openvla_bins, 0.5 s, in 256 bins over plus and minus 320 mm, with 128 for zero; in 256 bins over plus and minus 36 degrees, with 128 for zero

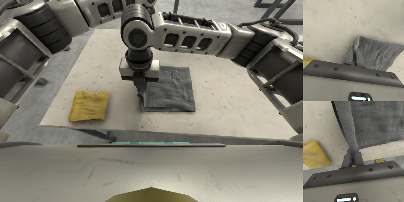R -36 -47 385, -3 46 88, 100 6 0, 11. L -25 -226 483, -3 47 88, 100 6 0, 7. Base. Head 0 62. Camera 1230, 0 -47 -88

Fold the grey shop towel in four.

141 125 122 129 114 135 14 141 126 121 129 114 135 12 128 128 128 128 128
